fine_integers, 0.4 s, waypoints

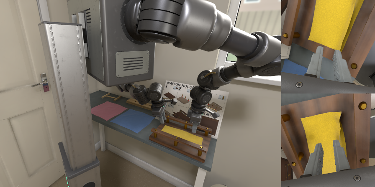R 434 -194 120, 13 6 -99, -90 -42 -15, 20. L 355 -34 121, 38 0 -93, -83 -45 -33, 20. Base. Camera -197 -544 576, 56 74 -37, 81 -59 3
43403,-19385,12027,-25441,16263,-1263,2013,35494,-3363,12072,-24704,15235,-4823,2022,0,0,0

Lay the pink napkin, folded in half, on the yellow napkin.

43461,-19205,12010,-25452,16269,-1268,2013,35520,-3199,12054,-24762,15120,-4807,2022,5,0,1645
